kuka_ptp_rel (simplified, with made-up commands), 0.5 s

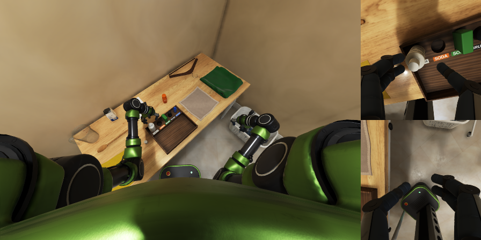R joints 42 -9 122 42 -101 94, 390 -401 231, 16 -13 -98, -61 -79 0, 36, tips 0 -27 145, 12 26 146, -12 26 146. L joints 5 3 98 36 -93 105, 497 199 160, -1 5 -100, 27 -96 -5, 57, tips 0 37 145, 12 -36 147, -12 -36 147. Torso joints 785. Base. Camera 93 -3 970, 44 -2 -90, -4 -100 0

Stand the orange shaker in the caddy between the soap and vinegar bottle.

R: PTP_REL {A1 0.13, A2 -0.12, A3 0.16, A4 0.06, A5 -0.07, A6 -0.08}
R: GRIP(36.3)
L: PTP_REL {A1 -5.99, A2 14.24, A3 -19.84, A4 -2.09, A5 11.54, A6 6.20}
L: GRIP(55.2)
L: SET_thumb({thumb_x 0.0, thumb_y 3.2, thumb_z 0.0})
L: SET_index({index_x 0.0, index_y -3.0, index_z 0.0})
L: SET_middle({middle_x 0.0, middle_y -3.0, middle_z 0.0})
